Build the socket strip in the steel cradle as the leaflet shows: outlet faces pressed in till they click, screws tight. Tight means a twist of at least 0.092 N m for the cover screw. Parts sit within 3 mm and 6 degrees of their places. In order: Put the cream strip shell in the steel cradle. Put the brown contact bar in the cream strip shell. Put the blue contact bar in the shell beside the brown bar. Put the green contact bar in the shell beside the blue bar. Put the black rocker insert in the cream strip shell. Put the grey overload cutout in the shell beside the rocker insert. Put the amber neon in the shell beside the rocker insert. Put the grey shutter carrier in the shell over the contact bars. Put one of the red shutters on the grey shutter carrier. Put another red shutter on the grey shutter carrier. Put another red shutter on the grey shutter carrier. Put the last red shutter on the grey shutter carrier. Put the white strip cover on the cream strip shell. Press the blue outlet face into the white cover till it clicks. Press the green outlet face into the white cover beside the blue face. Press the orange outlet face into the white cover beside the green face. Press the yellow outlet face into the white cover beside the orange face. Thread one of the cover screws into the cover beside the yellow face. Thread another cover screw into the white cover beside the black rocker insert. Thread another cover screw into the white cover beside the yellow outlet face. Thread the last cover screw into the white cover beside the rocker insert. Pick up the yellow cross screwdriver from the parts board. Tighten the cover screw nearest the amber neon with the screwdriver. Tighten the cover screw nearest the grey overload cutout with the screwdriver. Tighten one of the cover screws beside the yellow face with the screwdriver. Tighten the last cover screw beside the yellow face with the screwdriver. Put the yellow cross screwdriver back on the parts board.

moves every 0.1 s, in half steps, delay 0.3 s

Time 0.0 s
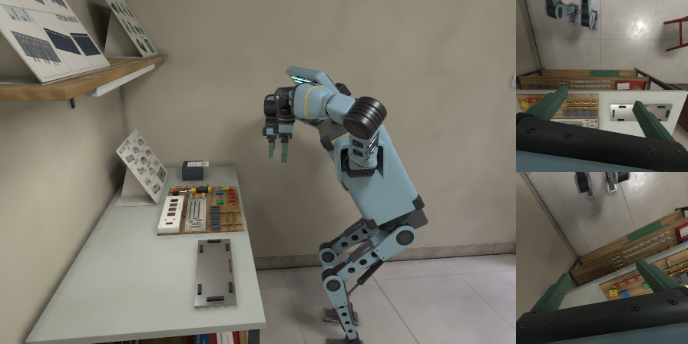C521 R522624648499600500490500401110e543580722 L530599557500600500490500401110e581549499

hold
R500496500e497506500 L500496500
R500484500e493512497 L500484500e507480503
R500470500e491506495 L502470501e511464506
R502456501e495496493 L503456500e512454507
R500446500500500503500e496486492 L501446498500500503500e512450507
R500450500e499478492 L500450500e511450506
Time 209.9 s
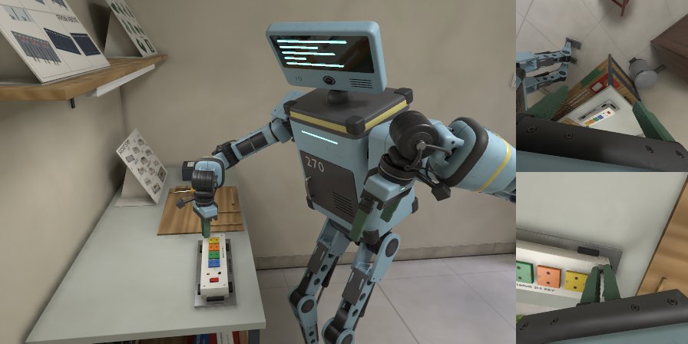C521 R459665524500600499465501594008e472615602 L563589411483597519426500433110e644563405

R500502500500608500500
R500502500500610500500
R500502500500610500500
R500502500500608500500
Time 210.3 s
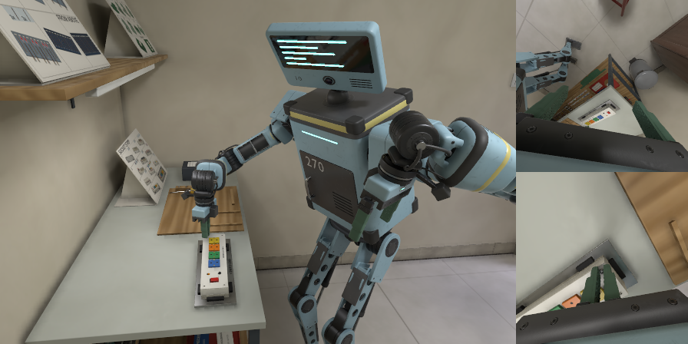C521 R459665524500600499546501589008e475620600 L563589411483597519426500433110e644563405

R502502501500608500500
R502504501500602500500
R502504501500562500500
R500504500500522500500
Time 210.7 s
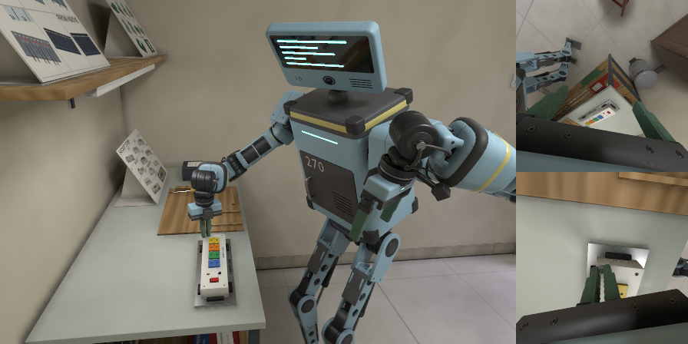C521 R459665524500600499597501525008e480626598 L563589411483597519426500433110e644563405

hold
hold
R500500500500500500500
hold
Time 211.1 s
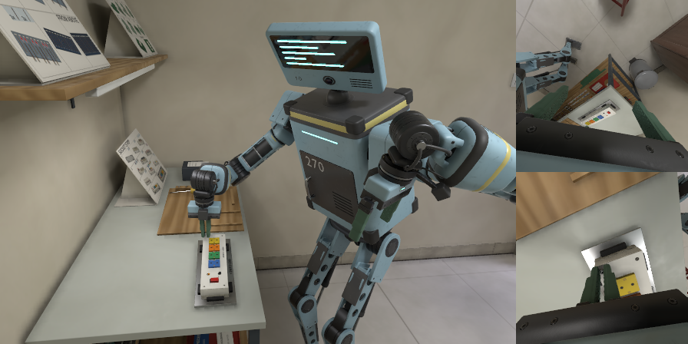C521 R459665524500600499600500496008e482629597 L563589411483597519426500433110e644563405

hold
hold
R500500500500498500510
R500500500500500500506
R500500500500500500500
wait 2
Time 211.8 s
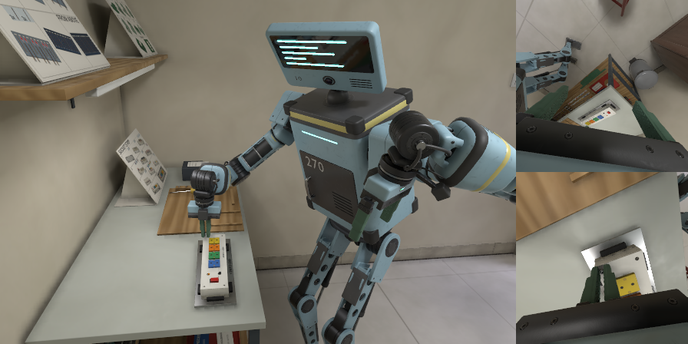C521 R459665524500600499600500497016e482629597 L563589411483597519426500433110e644563405

R500486500500498500500
R499468504500494500500
R491472534500470500500
R481488572500442500500
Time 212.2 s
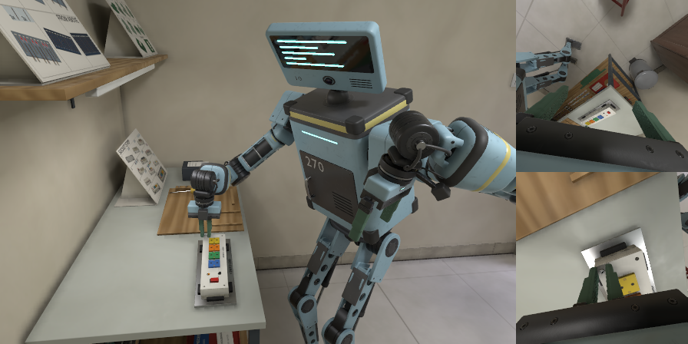C521 R459663524500600499600500497014e481628597 L563589411483597519426500433110e644563405

R475498595500424500500
R473500601500416500500
R473500601500414500500
R475502601500414500500
